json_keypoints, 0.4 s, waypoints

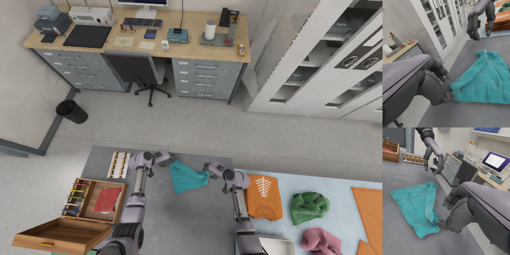R 331 -107 900, -7 29 -95, 76 63 14, 35, tips 15 22 124, 23 72 125, 5 72 125, -11 40 66, -27 38 59. L 404 131 896, -14 -22 -97, -63 77 -9, 35, tips 15 -22 124, 23 -72 125, 5 -72 125, -11 -40 66, -27 -37 59. Base. Camera 220 -2 1819, 41 -1 -91, -3 -100 0
{"right": {"points": [339.6, -142.5, 1014.0, 309.9, -124.6, 895.9, 352.0, -89.7, 903.5], "thumb": [14.9, 21.6, 124.4], "index": [22.7, 71.9, 125.2], "middle": [5.0, 71.9, 125.1], "ring": [-11.3, 39.9, 65.9], "little": [-27.1, 37.7, 59.4]}, "left": {"points": [419.8, 156.7, 1011.9, 386.1, 152.0, 893.5, 420.9, 109.2, 898.3], "thumb": [15.1, -21.8, 124.4], "index": [22.7, -72.1, 125.2], "middle": [5.0, -72.3, 125.3], "ring": [-11.3, -39.8, 65.8], "little": [-27.0, -37.3, 59.3]}, "base": [0.0, 0.0, 0.000]}

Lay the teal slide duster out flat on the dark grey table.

{"right": {"points": [339.5, -143.0, 1014.2, 309.9, -124.9, 896.0, 352.1, -89.9, 903.8], "thumb": [15.0, 21.7, 124.4], "index": [23.2, 71.9, 125.2], "middle": [5.0, 71.8, 125.1], "ring": [-11.6, 40.6, 65.5], "little": [-27.3, 37.6, 59.5]}, "left": {"points": [420.0, 156.1, 1012.0, 386.3, 151.6, 893.6, 421.3, 108.7, 898.4], "thumb": [15.2, -21.3, 124.8], "index": [23.2, -72.0, 125.2], "middle": [5.0, -73.1, 125.4], "ring": [-11.7, -40.4, 65.1], "little": [-26.6, -37.4, 59.1]}, "base": [-8.5, -42.3, 0.118]}
